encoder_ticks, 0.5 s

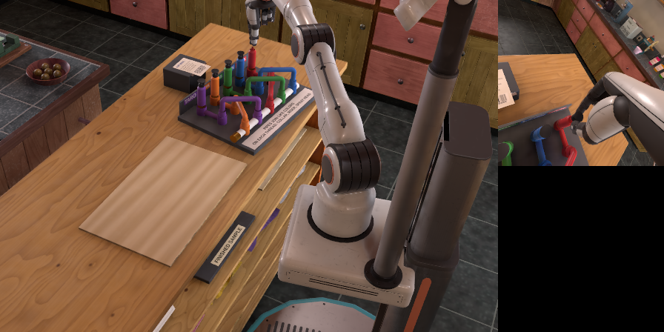R joints 62 60 36 -22 60 -6, 469 -751 174, -3 7 -100, 35 -93 -8, 7, tips 22 47 176, 23 86 178, 10 64 89, -14 61 79, -31 59 72. Torso joints 575. Base. Camera 84 1125 1234, 15 -74 -65, -97 -23 5
2750,2726,2462,1798,2736,1976,7,22,47,176,23,86,178,10,64,89,-14,61,79,-31,59,72,575,0,0,2048

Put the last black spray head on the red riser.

2751,2740,2454,1799,2725,1981,0,23,58,172,24,74,175,9,64,89,-15,61,80,-30,59,73,575,0,0,2048
